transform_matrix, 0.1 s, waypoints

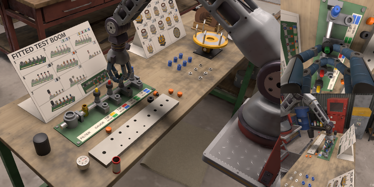R 846 4 895, 0 0 -100, -97 -22 0, 22, tips 18 -18 146, 18 20 146, -18 5 141, -18 -5 141. Base. Camera 162 734 1576, 48 -63 -61, -78 -63 3
matrix: 0.223 -0.975 -0.004 0.846 -0.975 -0.223 0.001 0.004 -0.002 0.004 -1.000 0.895; gripper: 0.022; thumb: 0.018 -0.018 0.146; index: 0.018 0.020 0.146; middle: -0.018 0.005 0.141; ring: -0.018 -0.005 0.141
base: 0.000 0.000 0.000

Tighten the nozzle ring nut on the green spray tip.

matrix: 0.429 -0.903 -0.004 0.843 -0.903 -0.429 0.000 0.002 -0.002 0.004 -1.000 0.895; gripper: 0.009; thumb: 0.017 -0.018 0.146; index: 0.018 0.020 0.147; middle: -0.018 0.005 0.142; ring: -0.018 -0.004 0.141
